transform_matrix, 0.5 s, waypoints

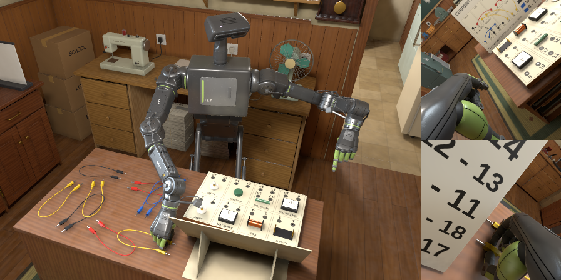R 697 -143 776, -1 -1 -100, 95 -31 0, 3, tips 18 33 106, 19 58 107, 6 43 74, -10 40 66, -22 39 59. L 381 503 968, 0 -1 -100, -92 39 0, 72, tips 15 12 123, 15 -106 124, 6 -44 74, -10 -40 66, -22 -39 60. Base. Camera 1494 65 1827, -81 -6 -58, -8 100 1
right matrix: 0.306 0.952 -0.006 0.697 0.952 -0.306 -0.008 -0.143 -0.009 -0.003 -1.000 0.776; gripper: 0.003; thumb: 0.018 0.033 0.106; index: 0.019 0.058 0.107; middle: 0.006 0.043 0.074; ring: -0.010 0.040 0.066; little: -0.022 0.039 0.059
left matrix: -0.390 -0.921 -0.005 0.381 -0.921 0.390 -0.006 0.503 0.008 0.002 -1.000 0.968; gripper: 0.072; thumb: 0.015 0.012 0.123; index: 0.015 -0.106 0.124; middle: 0.006 -0.044 0.074; ring: -0.010 -0.040 0.066; little: -0.022 -0.039 0.060
base: 0.000 0.000 0.000

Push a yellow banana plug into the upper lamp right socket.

right matrix: 0.306 0.952 -0.008 0.697 0.952 -0.306 -0.009 -0.143 -0.011 -0.005 -1.000 0.790; gripper: 0.000; thumb: 0.019 0.045 0.101; index: 0.021 0.047 0.102; middle: 0.006 0.043 0.067; ring: -0.010 0.040 0.061; little: -0.021 0.040 0.055
left matrix: -0.390 -0.921 -0.004 0.382 -0.921 0.390 -0.005 0.503 0.006 0.002 -1.000 0.968; middle: 0.006 -0.043 0.075; little: -0.021 -0.039 0.060
